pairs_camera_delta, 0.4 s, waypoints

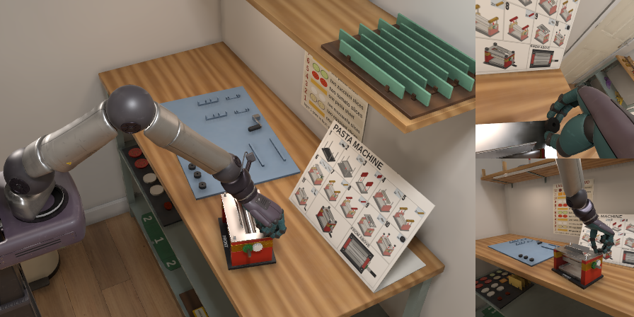R 84 197 1550, 1 75 66, 93 24 -29, 17, tips 14 31 124, 24 63 125, 6 63 125, -10 41 56, -22 42 51. Base. Camera 1290, -1 -76 -65

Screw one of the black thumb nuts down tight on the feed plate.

position x=+2 y=-3 z=+1 rotation rx=+0.6 ry=+41.7 rz=+35.8 grip=-14 thumb thumb_x=+5 thumb_y=+16 thumb_z=-5 index index_x=-1 index_y=-7 index_z=-2 middle middle_x=+0 middle_y=-7 middle_z=-3 ring ring_x=-1 ring_y=+2 ring_z=-1 little little_x=+0 little_y=+0 little_z=+0 | base forward=+0 left=+1 turn_left=+0.0
